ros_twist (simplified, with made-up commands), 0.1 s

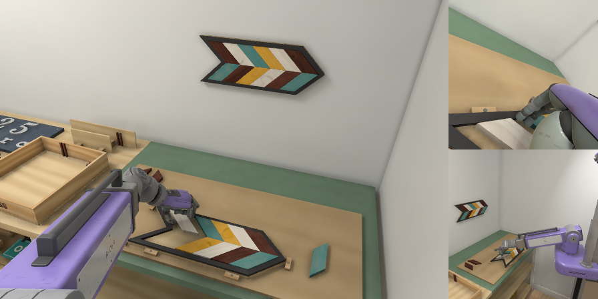R 632 -101 45, 5 -11 -99, 48 -87 12, 42, tips 15 17 122, 24 74 123, 7 74 123, -8 29 65, -18 31 57. Base. Camera -146 -232 775, 85 1 -53, 2 -100 2

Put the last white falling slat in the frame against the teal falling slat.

twist: {linear: {x: 0.024, y: -0.008, z: 0.008}, angular: {x: -0.18, y: -0.12, z: -0.05}}
gripper: {position: 0.047}
thumb: {thumb_x: -0.001, thumb_y: 0.020, thumb_z: 0.005}
index: {index_x: 0.000, index_y: 0.000, index_z: 0.000}
middle: {middle_x: 0.000, middle_y: 0.000, middle_z: 0.000}
ring: {ring_x: -0.004, ring_y: 0.005, ring_z: 0.030}
little: {little_x: -0.001, little_y: 0.008, little_z: 0.032}
cmd_vel: {linear: {x: 0.000, y: 0.000}, angular: {z: 0.00}}
